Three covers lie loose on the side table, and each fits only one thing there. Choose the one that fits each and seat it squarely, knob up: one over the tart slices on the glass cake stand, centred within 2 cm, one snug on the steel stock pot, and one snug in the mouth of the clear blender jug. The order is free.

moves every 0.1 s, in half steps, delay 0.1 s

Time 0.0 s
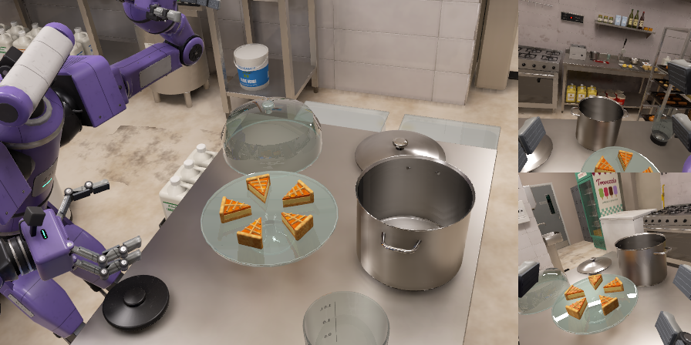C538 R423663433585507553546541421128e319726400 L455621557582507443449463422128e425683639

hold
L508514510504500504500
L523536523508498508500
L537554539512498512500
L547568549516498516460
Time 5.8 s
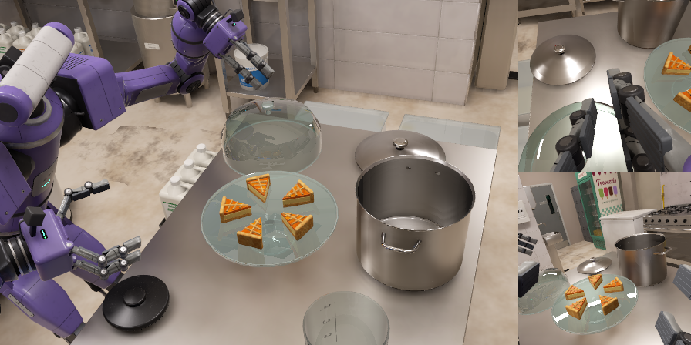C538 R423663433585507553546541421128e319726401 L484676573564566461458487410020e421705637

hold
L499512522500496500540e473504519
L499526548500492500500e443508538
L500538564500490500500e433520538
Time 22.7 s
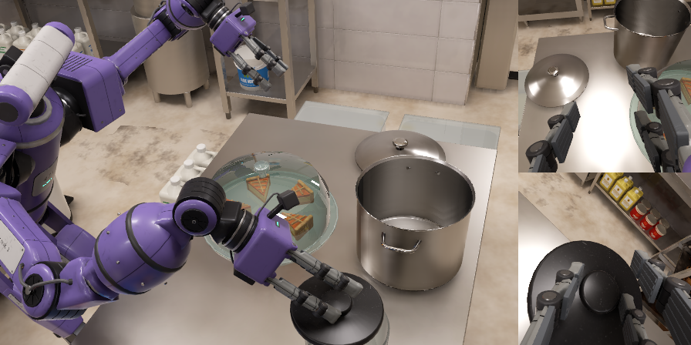C538 R512676394577561482505466406048e393684410 L493664553567566466466487407060e420663641

R506528498
R500524500
R498520502
hold
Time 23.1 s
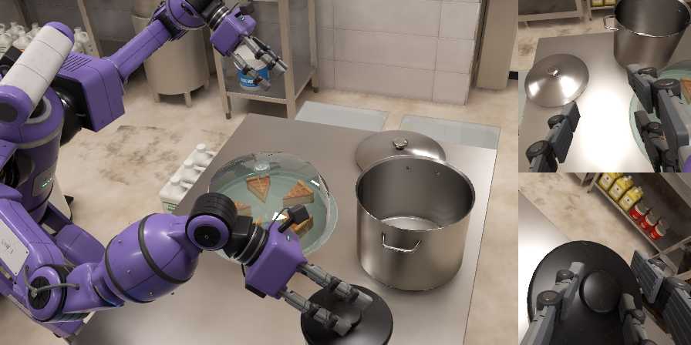C538 R514683393578560482505465406048e393687411 L492664553567566466466487407060e420663641

R500506500
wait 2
R500504500
R500502500500500502525
Re506504506
hold
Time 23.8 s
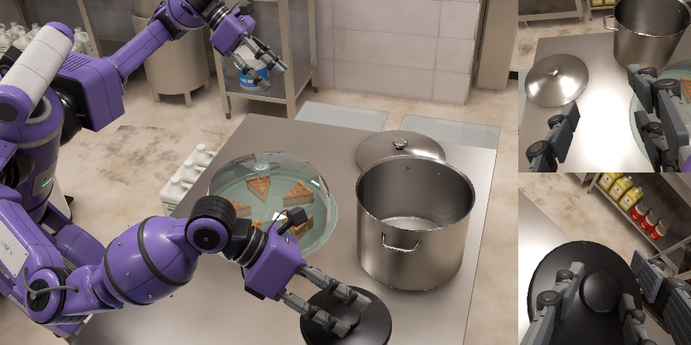C538 R514683393578560482505466406048e393688410 L492664553567566466466487407060e420663641

hold
R500500500
hold
hold
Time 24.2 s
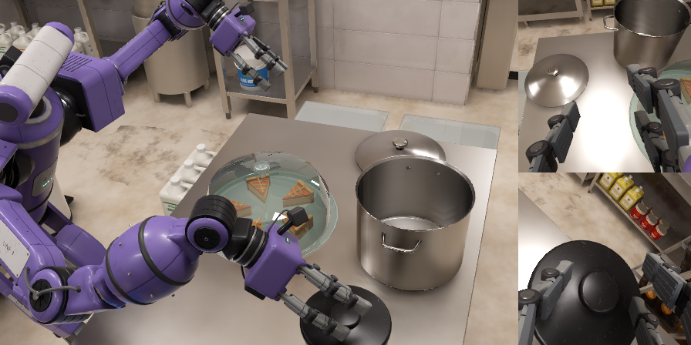C538 R514683393577561482505466406073e393688411 L492664553567565466466487407060e420663641

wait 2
Le510514496
Le518524492
Le520526489
Le522530487
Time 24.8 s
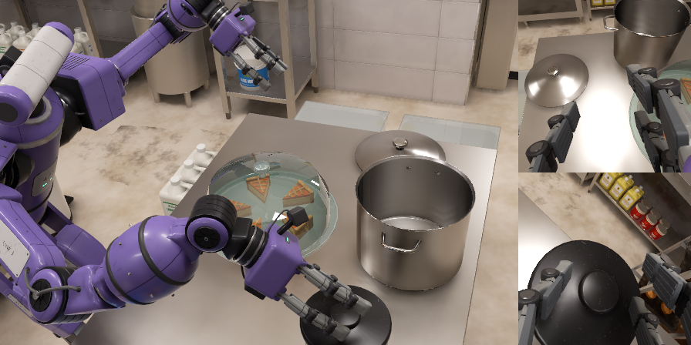C538 R514683393577561482505466406073e393688411 L492664553567565466466487407060e422666641

Le526534483
Le529538481
Le525536481
hold
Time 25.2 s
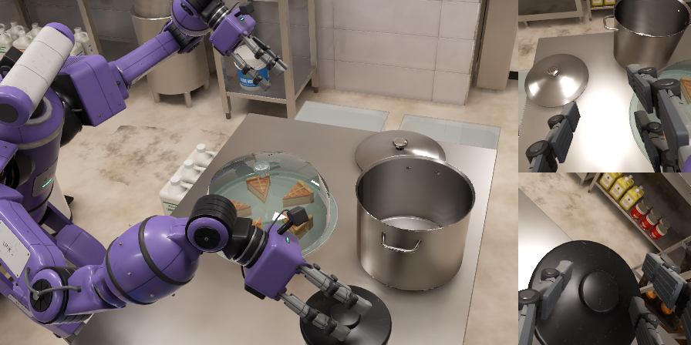C538 R514683393577561482505466406073e394689411 L492664553567565466466487407060e427674637

hold
R500496500 L504502500500498500504
R500472500 L526514503498494500500
R498444500 L554528509498490500500
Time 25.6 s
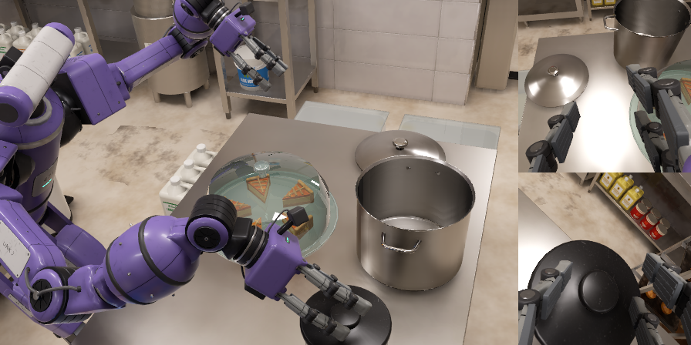C538 R514683393577561482505466406073e394688411 L492664553568565466466487407060e429676636

R482430504 L574542512498488498500
R462434511 L586548514496484498500
R436448516 L590552514496482498500e516520486
R414468518500500500500 L590550512498484496500e521526479
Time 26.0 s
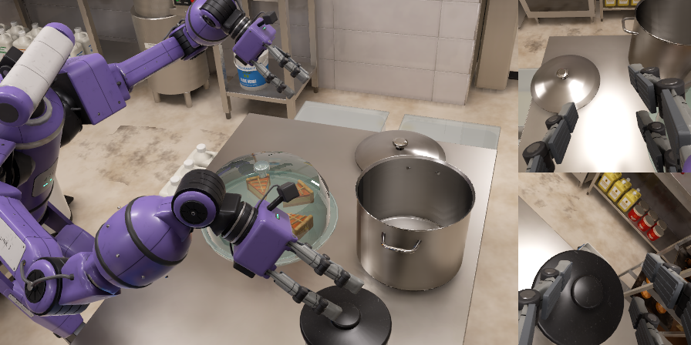C538 R510670394577561482505465406074e393681410 L508672555571565472475485404064e430677635

R405482521 L590550512498484496500e523528477
R403490523 L590550514496482498500e525532473
R407490523 L590550514496482498500e529536465
R413490522 L592550513496484496500e531538459
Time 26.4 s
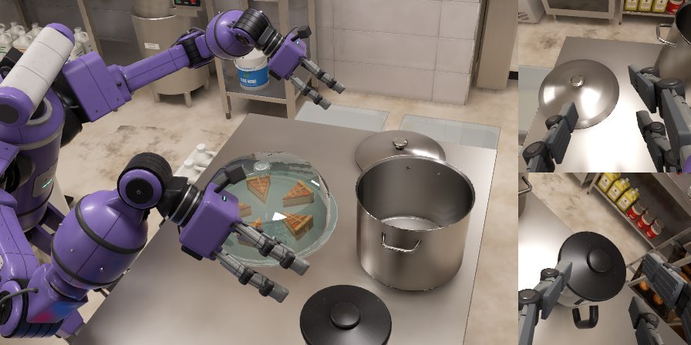C538 R492665398578560481504465406074e381685401 L526682558574564479486484402064e436683629

R430496518 L592554513496484496500
R452496511 L590554514498482496500
R476498505 L590554512498482496500
L588554512496482496500
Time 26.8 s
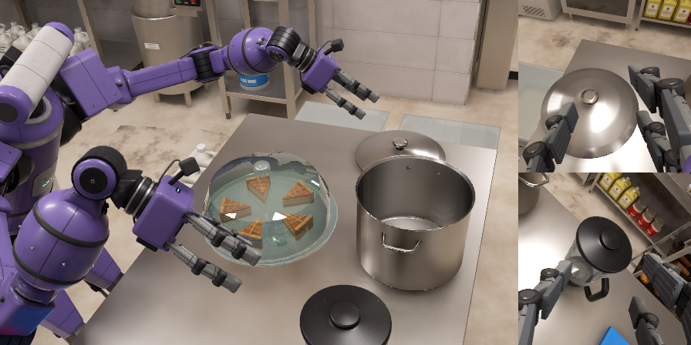C538 R474662403578560481504465406074e371687396 L549695561577562488500481402064e443691619

R500502500 L584556512496484496500
R500500502 L576556512498484496500
L556550508500488498500
L534538505500494498500
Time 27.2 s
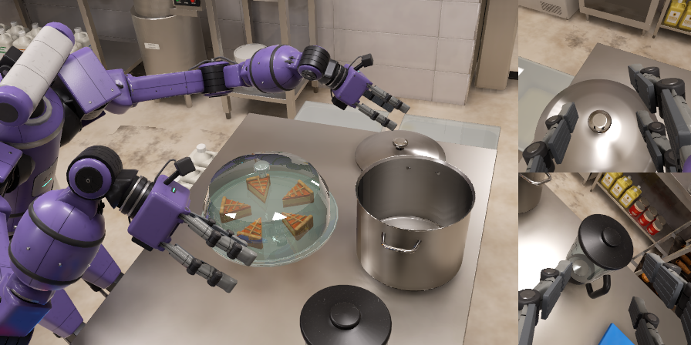C538 R473662403577560481505465406074e370687395 L567708564579561496512479403064e449696607

L516518504
L504506502
hold
hold
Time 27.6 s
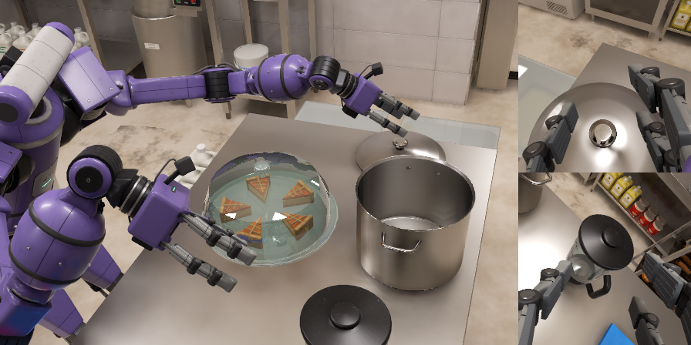C538 R473662403577561482505465406074e370686395 L572713565580560498514478403064e451698603

L500522502498498500500
L500546502
L500558502
L500556500
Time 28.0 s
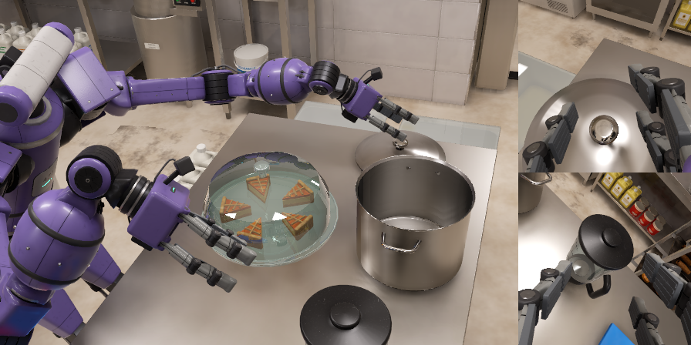C538 R473662403577561482505465406074e370686395 L572718565580560498515478404064e450700603

L500546498
L500530500
L500514500
hold
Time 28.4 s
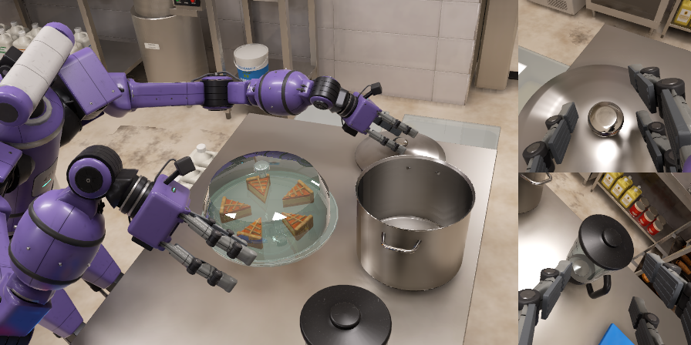C538 R473662403577561482505465406074e370686395 L572728565580560498515478404064e448705604

L500500500
L500500500500500500461
hold
hold
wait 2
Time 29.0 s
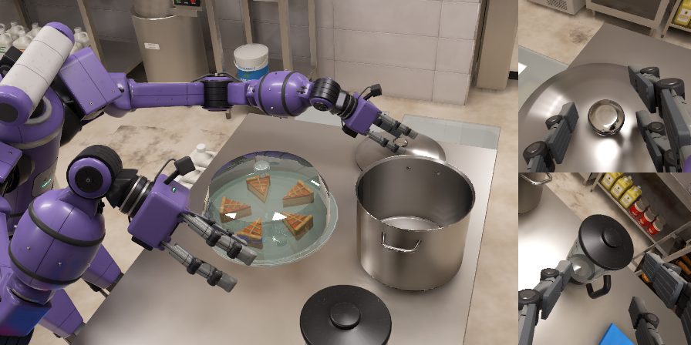C538 R473662403577561482505465406074e370686395 L572729565580560498515478404060e448705603

hold
hold
hold
hold
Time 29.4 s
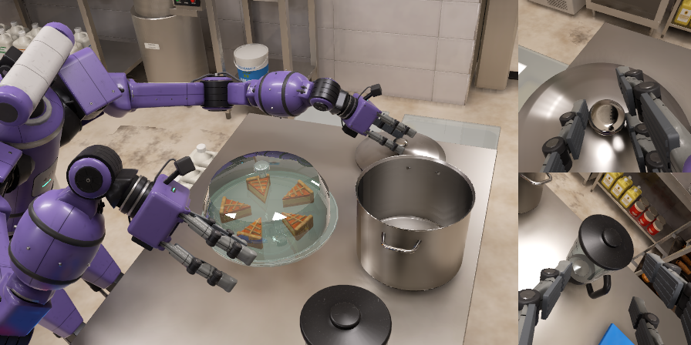C538 R473662403577561482505465406074e370686395 L572729565580560498515478404038e448705603

hold
L500468500500502500500
L500434498500506500500
L498402494500510498500
L494394488500512500500e510458502
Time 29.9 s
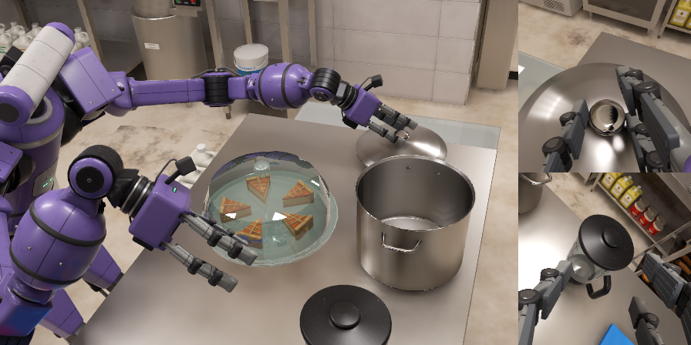C538 R473662403577561482505465406074e370686395 L572719565580560496512478403038e449702604

L494390482500514500500e514458494
L493392476500514498500
L491396466500514498500
L485402454500514498500
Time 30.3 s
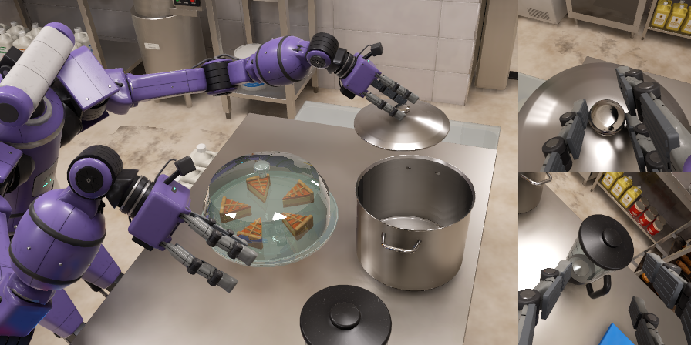C538 R473662403577561481505465406074e370687395 L571696560579560488501478402038e452692603

L480412441500514500500
L478422429498516500500
L474438417498516498500
L471454409500514498500
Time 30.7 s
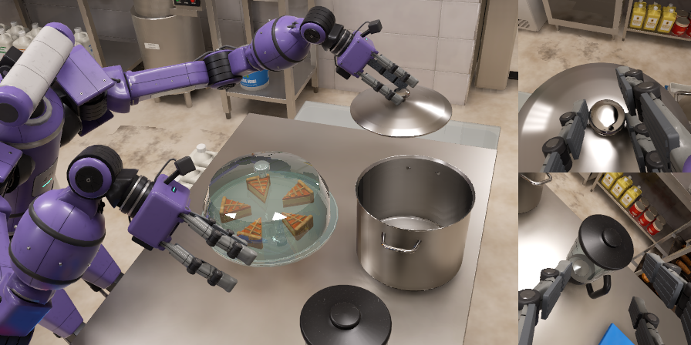C538 R473662403577561481505465406074e370686395 L566677546577560478490477403038e456683597

L469466403500514500500
L469470399500516500500
L467482401500514498500
L470492411498512498500
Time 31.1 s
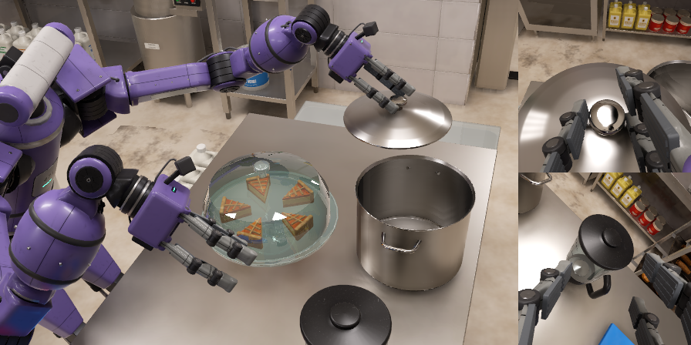C538 R473662403577561481505465406074e370686395 L560671527574561471480478404038e459680588

L478510437498510500500
L487520462500508500500
L496516484500504500500
L498504496
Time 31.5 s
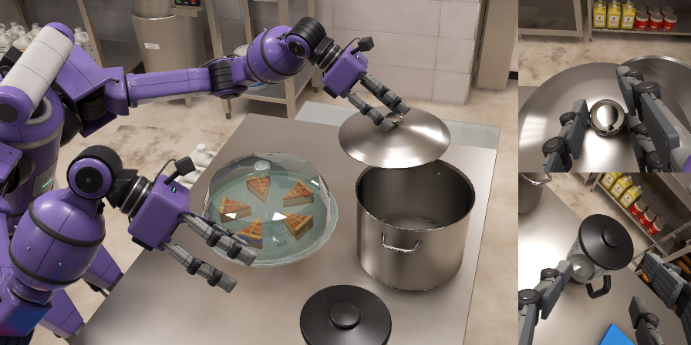C538 R473662403577561482505465406074e370686395 L555673512572560465473478406038e460682582

hold
hold
L503498474
L508498444
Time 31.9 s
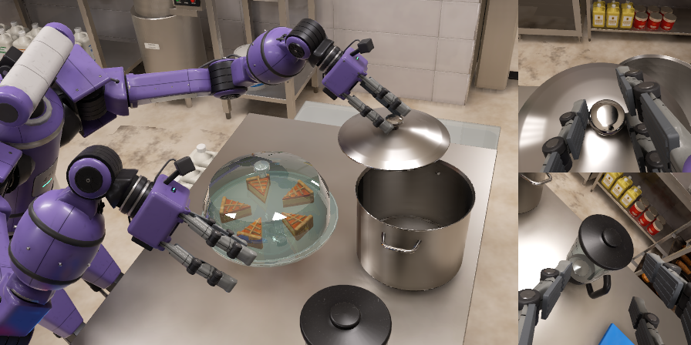C538 R473662403577561481505465406074e370687395 L555673511572560465473478406038e460682582

L510498418
L509498408
L509498404
L509500408
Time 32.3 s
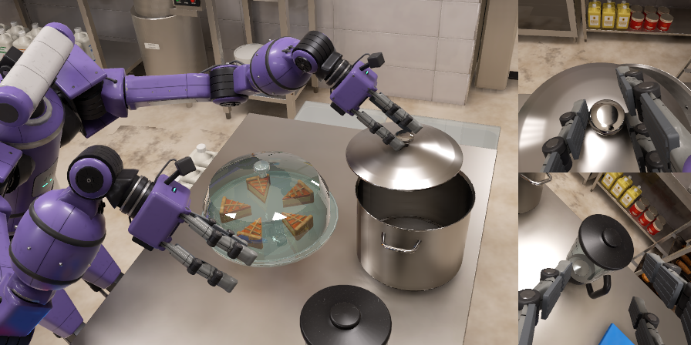C538 R473662403577561481505465406074e371686395 L558673492572560465473478406038e462679567

L508512420
L504524440
L503530466
L502530488
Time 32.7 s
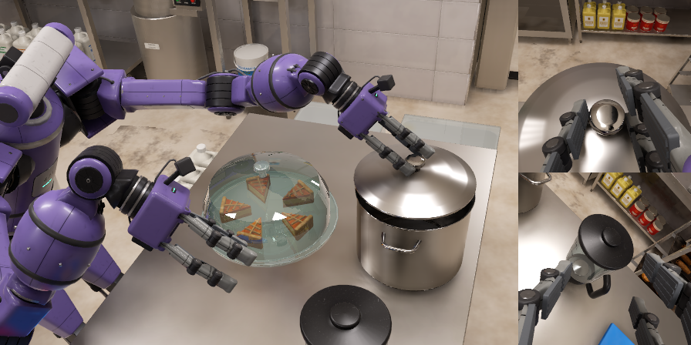C538 R473663403577561481505465406074e370686395 L560677477572560465473478406038e461676552

L498526500
L498518500
L498510500
hold
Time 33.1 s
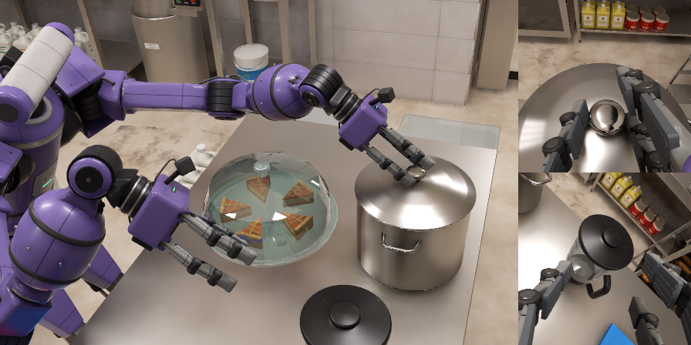C538 R473662403577561482505465406074e370687395 L560683476572560465473477406038e461680552

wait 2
L500500502
L500500500502500502525
L500498500
hold
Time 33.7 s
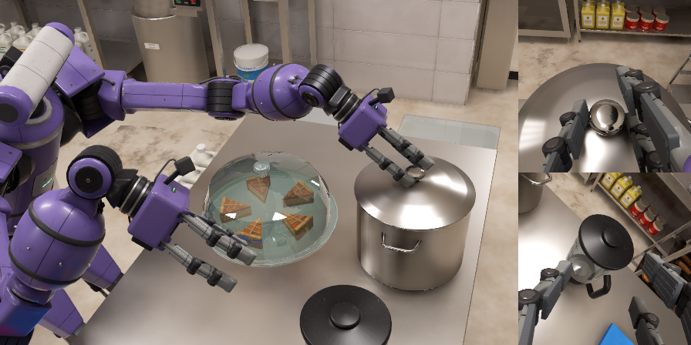C538 R473662403577561482505465406074e370687395 L560683476572560465473477406038e461680552

hold
hold
L500500500
hold
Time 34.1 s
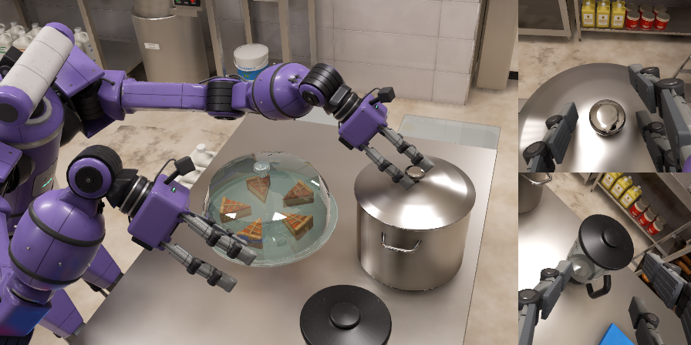C538 R473662403577561482505465406074e370687395 L560682476572560465473478406063e461679552

hold
L500470500
L496440502
L480426509
L461432519
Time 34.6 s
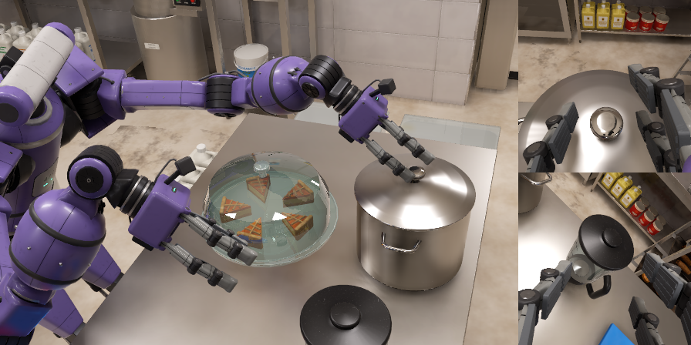C538 R473662403577561482505465406074e370686395 L560676476572560465473478406063e461675550

L439446532
L421466542
L413480544
L415486540
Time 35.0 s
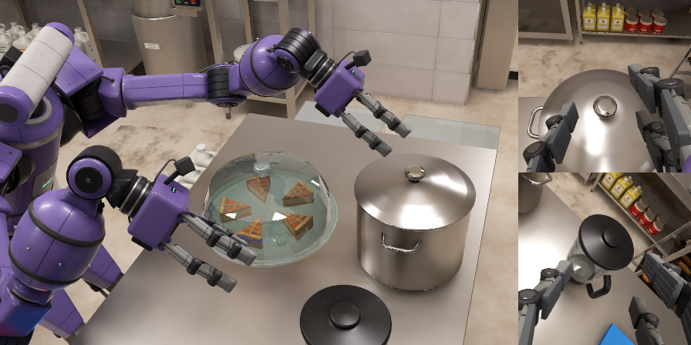C538 R473662403577561482505465406074e370687395 L549664481572560465473478406063e462675560

L433492532
L455496523
L478500513
L494500504
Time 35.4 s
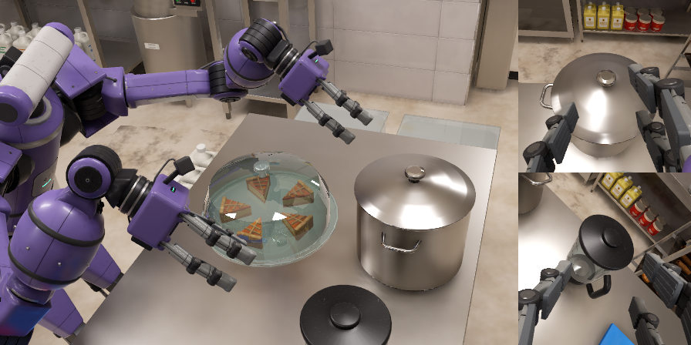C538 R473662403578560482505465406074e370687395 L531661490572560465473478406063e462678571

hold
hold
hold
hold
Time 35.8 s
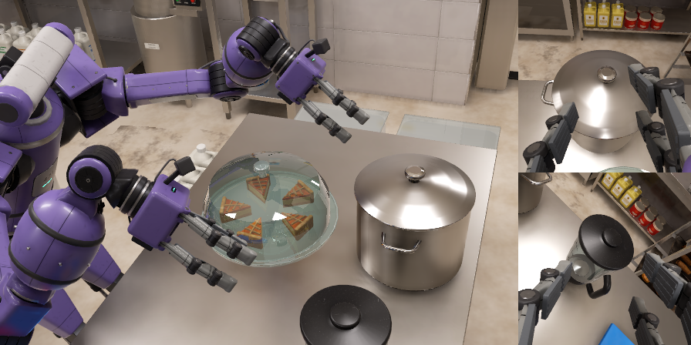C538 R473662403577561482505465406074e370687395 L531661490572560465473478406063e462678572

hold
L500500498
hold
hold
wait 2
